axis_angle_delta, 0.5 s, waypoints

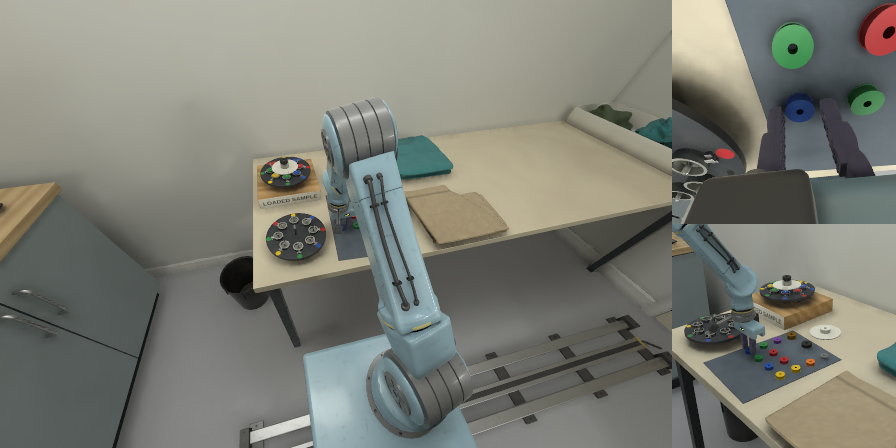R 550 36 23, 0 0 -100, -1 -100 0, 30. Camera 17 167 638, 65 -15 -74, -23 -97 0

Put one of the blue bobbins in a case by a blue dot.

position: 0.0 0.0 -0.1; rotation: -0.82 -0.56 -0.07 0.6; gripper: 0.0
